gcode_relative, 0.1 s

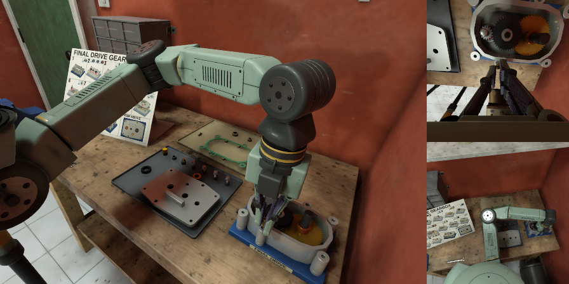R 625 -189 100, 0 0 -100, 55 -84 1, 6. Base. Camera 410 -372 432, 40 74 -54, 89 -46 4

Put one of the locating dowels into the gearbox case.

G91 G1 X-0.1 Y0.1 Z-1.1 A0.0 B0.0 C0.0 S0.5
